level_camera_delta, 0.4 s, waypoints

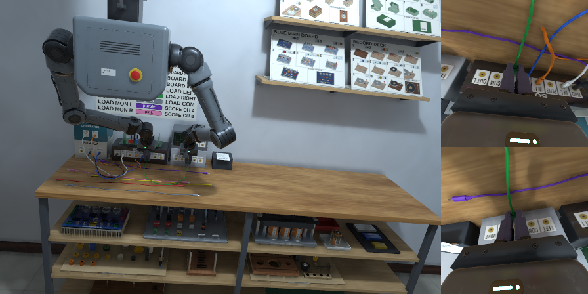R -108 693 1731, -2 91 42, -100 0 -6, 10. L -340 693 1718, -2 91 42, -100 0 -6, 10. Base. Camera 1549, 4 32 95, 99 -11 0

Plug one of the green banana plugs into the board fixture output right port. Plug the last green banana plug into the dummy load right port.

R499498517500500500490 L500499517500500500490 B500500500
